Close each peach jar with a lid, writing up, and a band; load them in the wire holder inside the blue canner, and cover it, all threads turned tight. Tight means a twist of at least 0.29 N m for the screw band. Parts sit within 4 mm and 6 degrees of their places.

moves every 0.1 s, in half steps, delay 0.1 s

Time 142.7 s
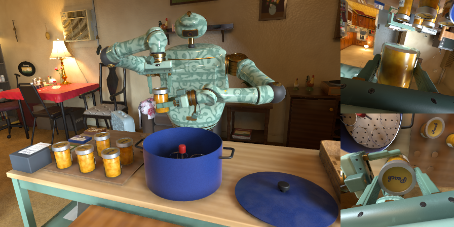C516 R489550500500600501402500518070e430512539 L486563499403518514486500401067e611557503

R503496501502608499500
R503496501502608499500
R503496501501610497500
R503496501501608497500
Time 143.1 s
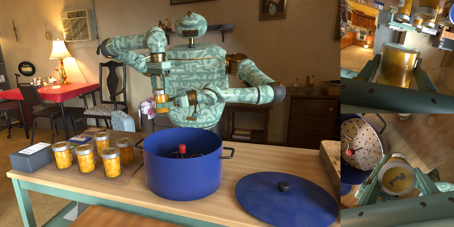C516 R489551500501600501445499583070e430503543 L486563499403518514486500401067e611557503

R503496501499608498500
R503496501500610500500
R503496501501610497500
R503496501501608497500
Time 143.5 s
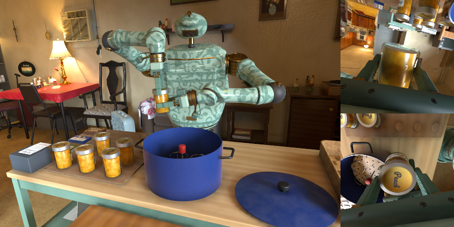C516 R489551501501600501523499597070e432494546 L486563499402517514486500401067e611557503

R503496501500608500500
R505496502500604500500
R505496502500588500500
R502496499501570497500e507488506
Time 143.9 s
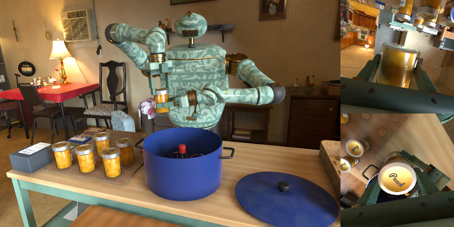C516 R489551501502600499583499556070e436486550 L486563500403517517483501401068e611558504

R499498498501548497500
hold
hold
hold
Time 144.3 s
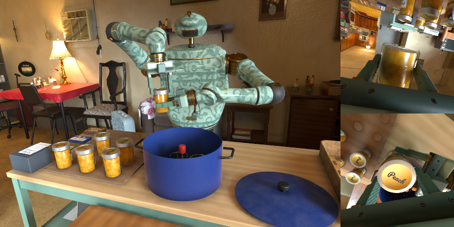C516 R489551500502600498594499534071e437484551 L486563500403518516483500401067e611558503

L500500496501496502529
hold
hold
hold
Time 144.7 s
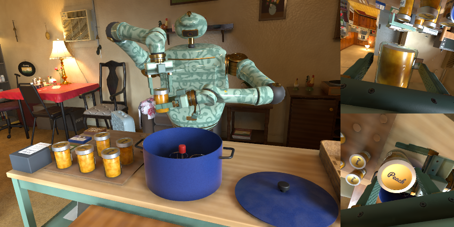C516 R489551500502600499595498532071e437484551 L486563499403517515485501401096e611558504

L504498500
L531496497
R501496502500494500500 L563496491e557500521
R508496493500468500500 L590496490e579504534
